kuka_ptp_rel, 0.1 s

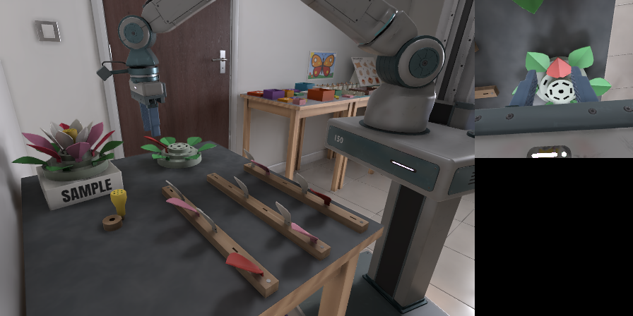R joints 21 52 3 70 -5 60 -30, 655 -213 888, -4 -2 -100, 24 -97 1, 47. Torso joints 513. Base. Camera 699 497 1080, -35 -86 -37, -93 36 2

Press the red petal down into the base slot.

PTP_REL {A1 -0.87, A2 0.97, A3 -0.14, A4 -1.89, A5 -0.22, A6 2.05, A7 0.74}
